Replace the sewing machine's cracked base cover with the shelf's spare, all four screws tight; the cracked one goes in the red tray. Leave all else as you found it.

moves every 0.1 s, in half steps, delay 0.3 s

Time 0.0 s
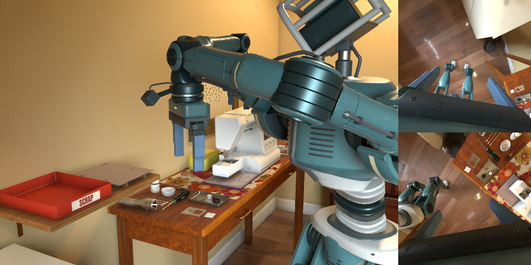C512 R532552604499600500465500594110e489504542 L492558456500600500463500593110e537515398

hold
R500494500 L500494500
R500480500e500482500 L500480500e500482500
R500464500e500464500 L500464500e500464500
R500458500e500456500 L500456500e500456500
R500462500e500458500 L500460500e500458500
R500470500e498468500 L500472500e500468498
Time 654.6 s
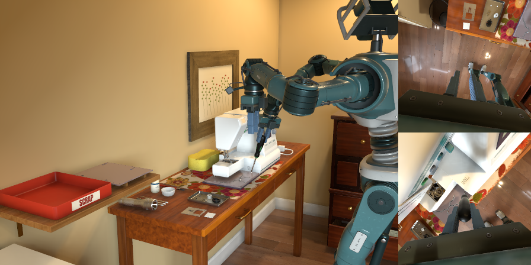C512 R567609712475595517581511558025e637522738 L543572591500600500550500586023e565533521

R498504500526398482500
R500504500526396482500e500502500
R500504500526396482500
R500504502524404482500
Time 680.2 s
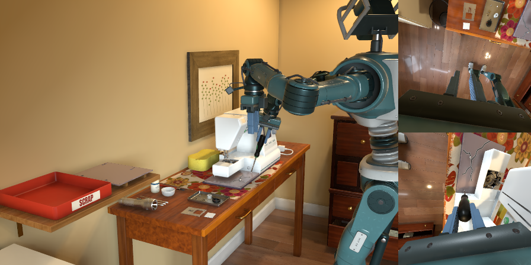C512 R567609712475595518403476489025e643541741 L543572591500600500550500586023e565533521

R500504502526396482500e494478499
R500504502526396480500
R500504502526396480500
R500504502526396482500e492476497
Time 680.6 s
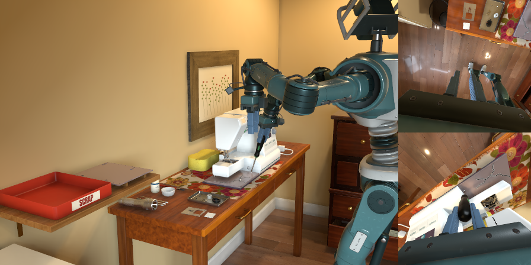C512 R568609712475595518438498422025e642537741 L543572591500600500550500586023e565533521

R500504500526396482500
R498504500526396482500
R498504500526396480500
R498504502526398482500
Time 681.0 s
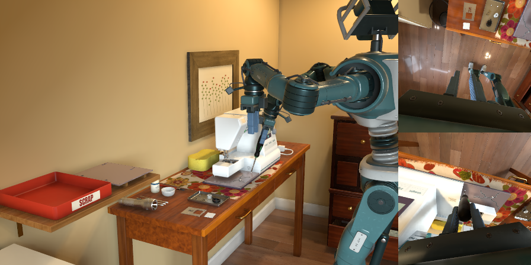C512 R568609712475595518512521403025e641531741 L543572591500600500550500586023e565533521

R500504502526398482500e496480496
R498504502526396482500
R498504500526396480500
R498504500526398482500
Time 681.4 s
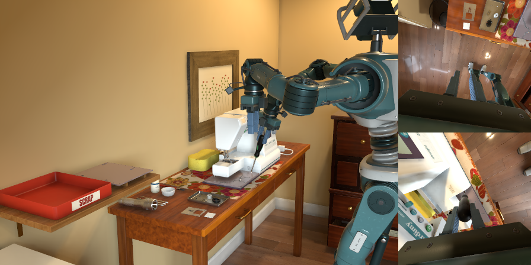C512 R568609712475595517578531445025e639527740 L543572591500600500550500586023e565533521

R498504502526398482500e491480493
R498504502526396482500
R498504500526396482500
R498504500526398482500
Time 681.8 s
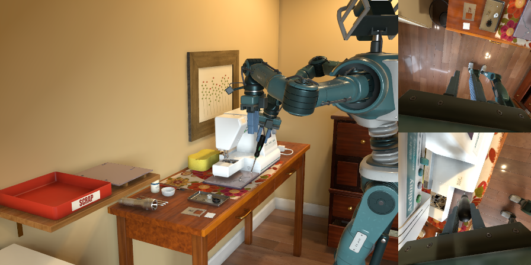C512 R567609712475595517595521522025e638523739 L543572591500600500550500586023e565533521

R498504500526398482500
R498504500526396482500e491482491
R498504500526396482500e493492495
R498504500526398482500e498506500
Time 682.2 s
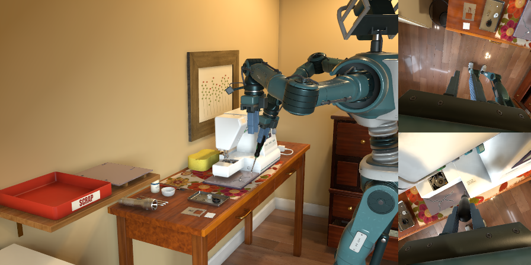C512 R567609712475595517561502579025e637521738 L543572591500600500550500586023e565533521

R498504500526398482500
R498504500525404484500
R498500500515440489500
R498496500504484498500
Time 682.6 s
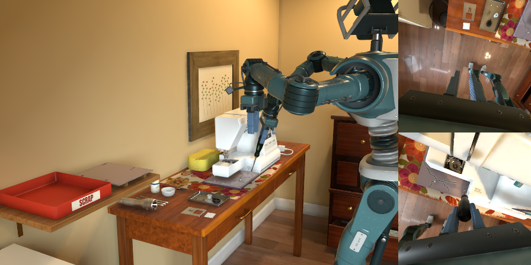C512 R567609712475595517487479597025e636519737 L543572591500600500550500586023e565532521

R500496502491538509500
R500496502479582516500
R500500500474600518500
R500500500474602520500
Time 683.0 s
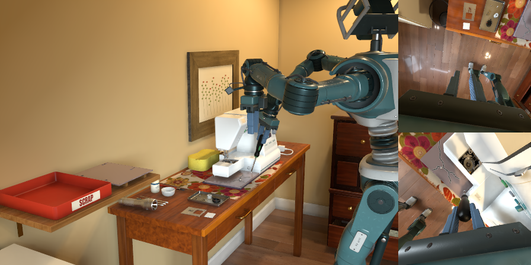C512 R567608712475595517464474590025e636518736 L542572591500600500550500586023e565533521

R500500500474602520500e507510505
R502500500474602518500
R500498500474604518500
R500498500474604518500
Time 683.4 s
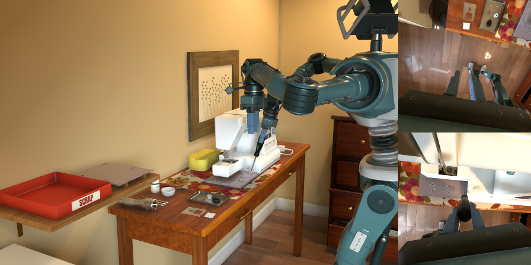C512 R567608712475595517530491595025e637521738 L542572591500600500550500586023e565532521

R500500500474602518500
R500500500474602520500
R502500500474602520500e504514504
R502500500474602520500
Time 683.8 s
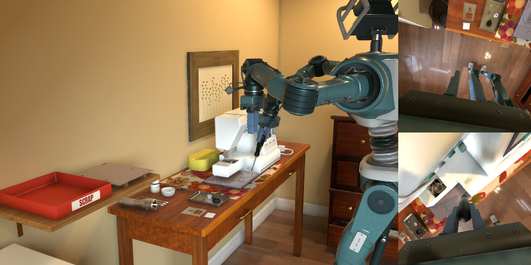C512 R567608712475595518591517537025e639525739 L542572591500600500550500586023e565533521

R500500500474602520500
R500500500472604519500
R502500500472604519500
R500500500474602518500e506516503
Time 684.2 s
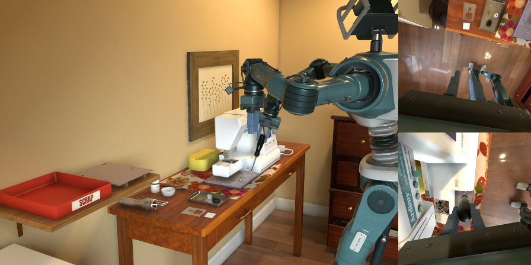C512 R567608712474595518586531459025e640529740 L542572591500600500550500586023e565533521

R500500498476602518500
R500500498474602518500
R500500498474604520500
R500500500474604520500e502518500
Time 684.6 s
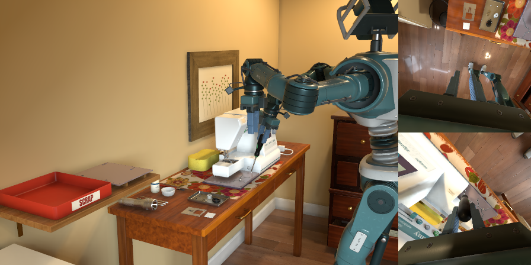C512 R568608712475595517527524407025e641534741 L542572591500600500550500586023e565533521

R502500500474602518500
R500498500474602518500
R500500500474602518500
R500500500474602518500e502520498
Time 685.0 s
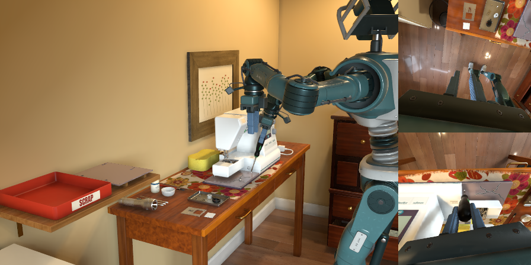C512 R568608712475595517460506409025e642537741 L542572591500600500550500586023e565533521

R500500500474604518500
R500500498474604520500
R500500498474602518500
R500500500475594516500e504520498
